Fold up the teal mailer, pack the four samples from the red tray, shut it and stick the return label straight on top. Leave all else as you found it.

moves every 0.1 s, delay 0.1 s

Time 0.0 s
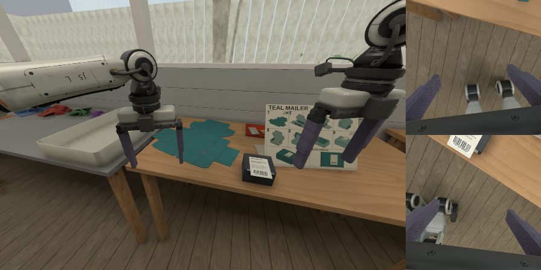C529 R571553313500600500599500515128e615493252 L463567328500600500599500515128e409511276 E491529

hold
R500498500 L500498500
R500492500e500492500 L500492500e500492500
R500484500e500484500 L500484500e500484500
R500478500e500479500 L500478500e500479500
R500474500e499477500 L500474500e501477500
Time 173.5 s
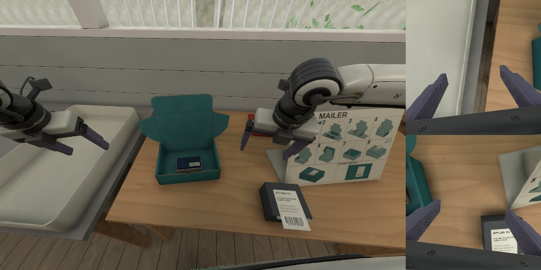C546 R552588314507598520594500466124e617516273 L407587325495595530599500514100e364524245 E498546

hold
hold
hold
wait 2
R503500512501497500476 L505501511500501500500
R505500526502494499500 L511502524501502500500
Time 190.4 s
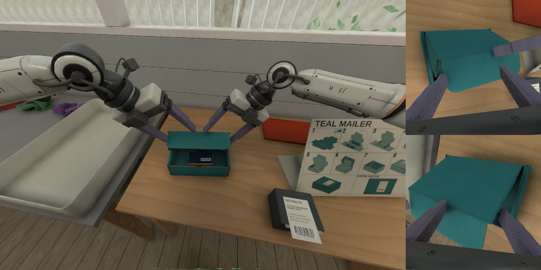C546 R510588334447585501585553499100e604532286 L478574325548584524587452493087e379523274 E500546

L500501500499500500460
L500501500499500500460
L500500500500500500460
L500500500500500500460
L500500501500500500460
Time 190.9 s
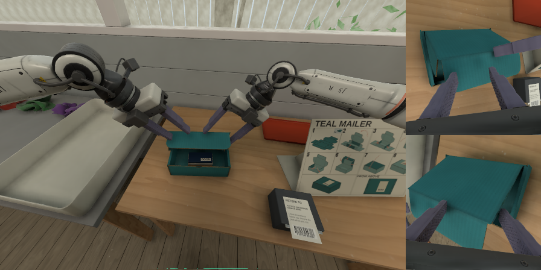C546 R510588334447585501585553499100e604532286 L478574325548584524587452493056e379524274 E500546

L500500501500500500460
L500500500500500500477
hold
hold
hold
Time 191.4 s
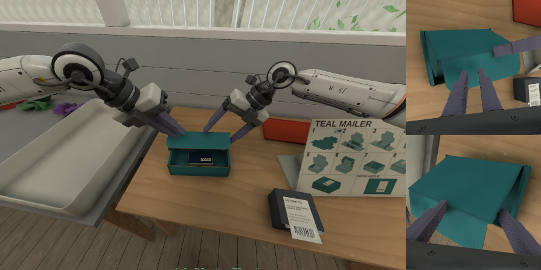C546 R510588334447585501585553499100e604532286 L478574325548584524587452493003e379524274 E500546

hold
hold
L503501500501500500500
L508501498502501500500
L521502494504502500500
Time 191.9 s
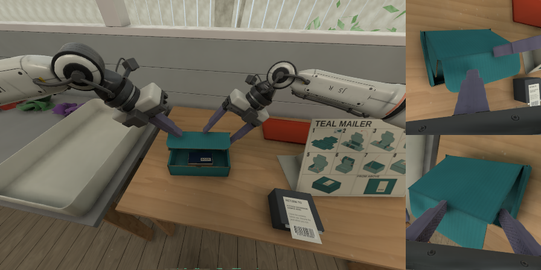C546 R510588334447585501585553499100e604532286 L479574325549584525587452493000e380523275 E500546

L534503490506503500500
L543504487508504500500
L545505487508505500500e528494523
L538505490507504500500
L527507493505503500500
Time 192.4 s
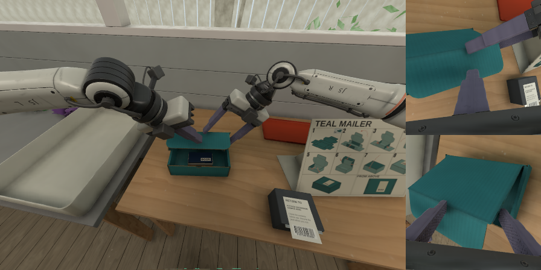C546 R510588334447585501585553499100e603532286 L501577319550580532587454480000e392521286 E500546

L515513497503501499500
L506519500
L502518501
L500514502500501500500
R500501500500500500500 L500513501
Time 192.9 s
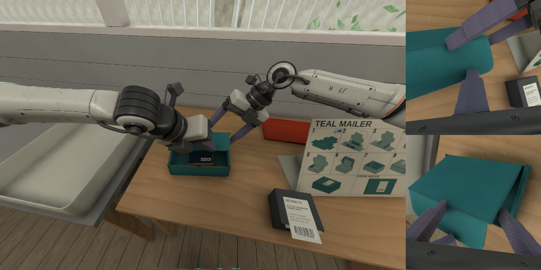C546 R510588334447585501585553499100e604532286 L505585318551579534586454477000e396526289 E500546

L500513500
R500499501 L500513499
R502497502501500500500 L500513499
R512497506504498498500 L500512498
R521502510507497496500 L500510498
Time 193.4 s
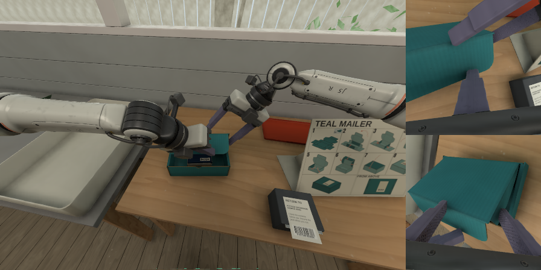C546 R511588335447585501585553500100e605532285 L505591318551579533586454477000e396530289 E500546

R519512513505497497500e504501497 L500509499
R511520514502497499500e498505502 L499508499
R504524515 L499509500
R501523513500498500500 L500510502e501503501
R500516508501497500500 L501511504e502502502
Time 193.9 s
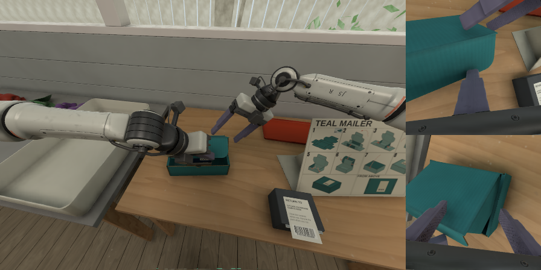C546 R518597342450586503586550508100e603535286 L505596317551579533586454477000e396532289 E500546

R501510503501497500500 L500513504
R501506499501497500500 L500513504
R500505497501496500500 L500513503
R500507496 L500513503
R500508496500498500500 L500514503
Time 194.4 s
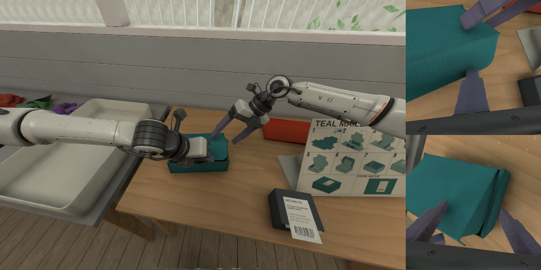C546 R518602342449586502585550514100e603538286 L505603319551579533586454477000e397536290 E500546

R500507495 L500513503
R500506495 L500510503
R500504496 L500506501
L500502501
hold
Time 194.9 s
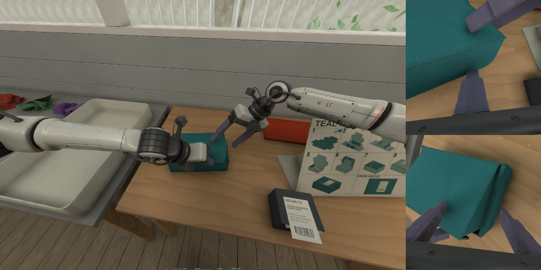C546 R518604341449586502585550515100e604539285 L505607320551579533586454477000e397539290 E500546

hold
hold
L500498504
L501497507
R500501498 L501496509
L501495509
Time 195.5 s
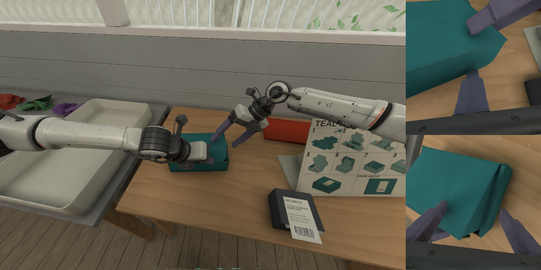C546 R518604341449586502585550515100e604539285 L505607322551580533586454477000e398538290 E500546

R500501497 L501495509
L501495509
L501494509
L501494509
L501495507
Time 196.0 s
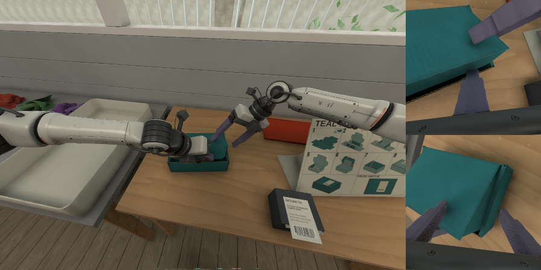C546 R518603341449586502585551515100e604539285 L505606325551580532586454477000e398537290 E500546

hold
hold
hold
R500506495 L501498502
R500509494 L501501502
R500511493 L501503501
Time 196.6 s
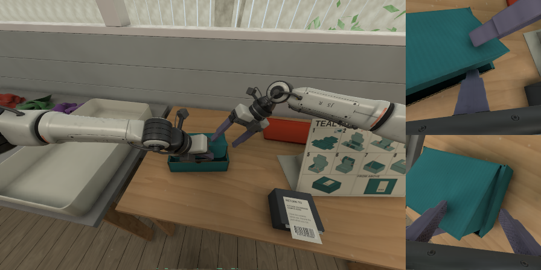C546 R518604340448586502585551514100e604539285 L505606325551580532586454477000e399537291 E500546

R500512493 L501503500
R500513493 L501504499
R500513494 L501504499
R500510496 L501501500
hold
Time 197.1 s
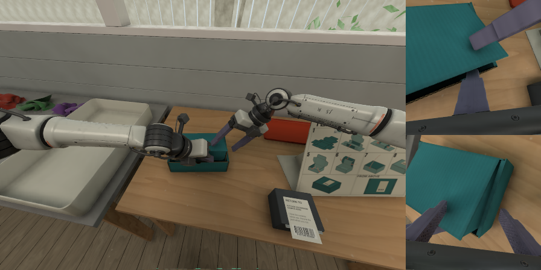C546 R518608338448585502585551515100e605541284 L505610324551580532586454478000e399540290 E500546

hold
hold
L500498502
hold
hold
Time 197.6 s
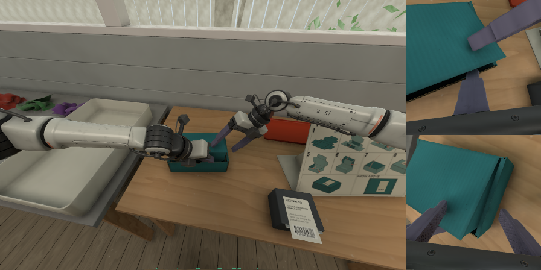C546 R518609338448586502585551515100e605541284 L506609324551580533586454477000e399539290 E500546

hold
L496494492500498500500
R500502498 L490489483498496501500
R501504498 L478483481498496503500
R501505500500498499500e499502500 L468481482499496506500e480478488
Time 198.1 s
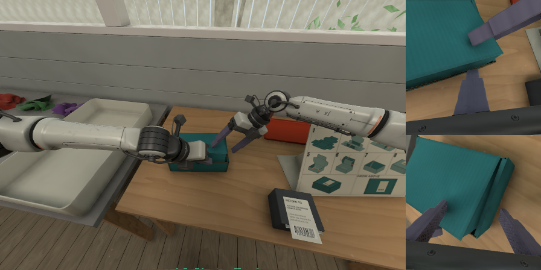C546 R518610338449586501585551515100e605541284 L501605318548581533588456482000e395537288 E500546

R501510500500497499500e497502502 L457481489499496508500
R501515501 L449483495497497509500
R500518500500498500500 L445487502496497509500
R500516499 L445489509496497509500
R500514499 L444491512495498509500
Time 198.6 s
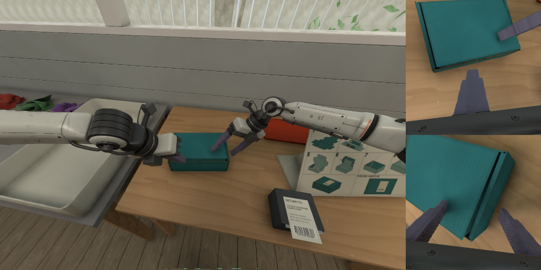C546 R518617337449586499584551518100e603544285 L474597317533589532595469489000e380527275 E500546

R500512500 L445491512495498508500e481490475
R500510500 L451492510496497507500
R500508500 L460494508497498506500
R501508500 L476497506498499504500
L491499503
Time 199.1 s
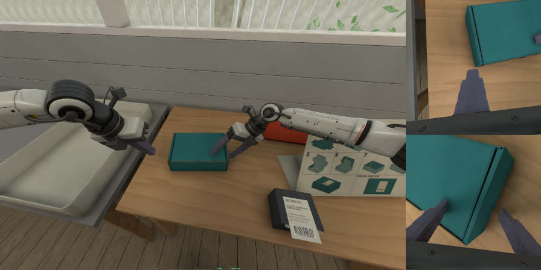C546 R518620338447585499583552518100e603547285 L450593322522594527598479494000e372524265 E500546

R502506500 L498501502
R502504500
R502494499
R502482499
R500465501501501498500
